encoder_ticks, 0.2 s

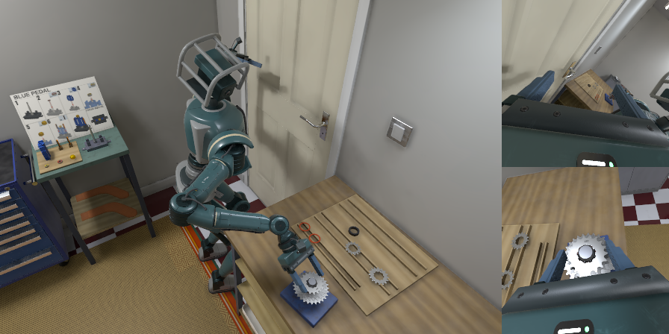R joints 85 136 -97 121 -138 52 67, 189 -693 119, 34 -67 -66, -89 -46 1, 73. L joints 22 50 56 129 -59 88 23, 286 310 409, 60 -80 -7, -71 -57 42, 110. Torso joints 321. Base. Camera -132 -1156 1063, 20 73 -66, 96 -27 -1
3018,3600,944,3428,480,2639,2814,73,2294,2612,2680,3514,1382,3054,2313,110,321,0,0,2048

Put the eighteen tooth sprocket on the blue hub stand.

3018,3603,943,3431,477,2640,2815,67,2294,2612,2680,3514,1382,3055,2313,110,321,0,0,2048
